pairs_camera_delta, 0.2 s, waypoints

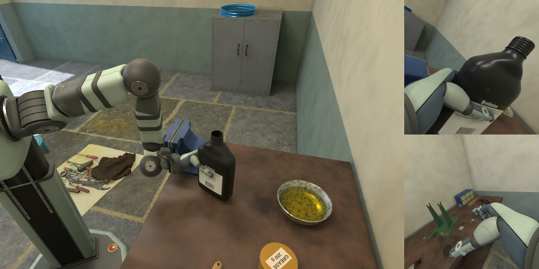R -515 155 245, 91 32 28, 3 61 -79, 81, tips 13 -10 103, 18 89 104, 3 90 105, -11 90 102. L 47 92 753, 87 34 -35, -48 54 -69, 53, tips 15 9 104, 19 -57 107, 3 -58 104, -12 -57 103. Camera 644, -2 -80 -60

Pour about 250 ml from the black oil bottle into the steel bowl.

R: position x=+0 y=+1 z=+0 rotation rx=+0.0 ry=+0.1 rz=-0.1 | L: position x=-3 y=+8 z=+9 rotation rx=+0.3 ry=-1.1 rz=-1.4 grip=-15 thumb thumb_x=-1 thumb_y=-14 thumb_z=+3 index index_x=-1 index_y=+15 index_z=-4 middle middle_x=+1 middle_y=+14 middle_z=-7 ring ring_x=+2 ring_y=+13 ring_z=-5
